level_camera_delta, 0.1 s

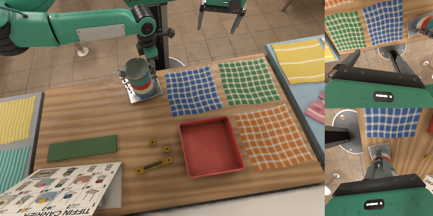R -84 548 433, 0 100 0, 32 0 -95, 23. L 171 413 470, -1 100 0, -98 -1 22, 110. Base. Camera 763, -6 93 36, 100 6 0

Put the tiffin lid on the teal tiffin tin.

R500504500500500500477 L500500500 B500500500
